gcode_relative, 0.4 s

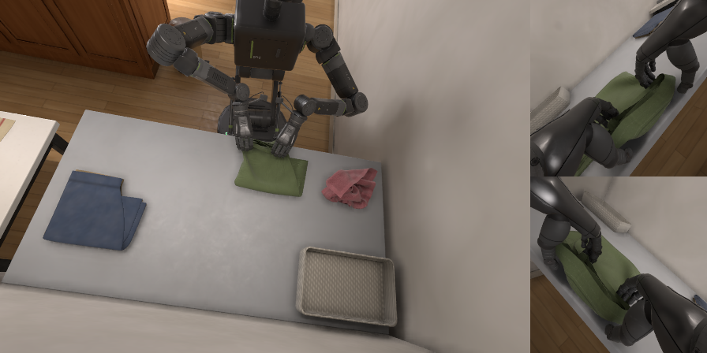R 459 -61 28, 15 10 -98, 97 18 16, 52, tips 15 13 124, 21 80 125, 4 80 125, -13 81 121, -28 82 109. L 477 72 29, 11 -13 -99, -88 44 -16, 53, tips 15 -13 125, 21 -81 125, 4 -81 125, -12 -81 122, -28 -83 109. Base. Camera 1025 -103 1039, -37 11 -92, -1 99 12

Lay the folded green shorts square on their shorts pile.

T1 G91 G1 X0.0 Y0.0 Z0.0 A0.0 B0.0 C0.0 S52.4
T2 G91 G1 X0.0 Y0.0 Z0.0 A0.0 B0.0 C0.0 S52.4
M100 (base) -15.3 1.8 0.0
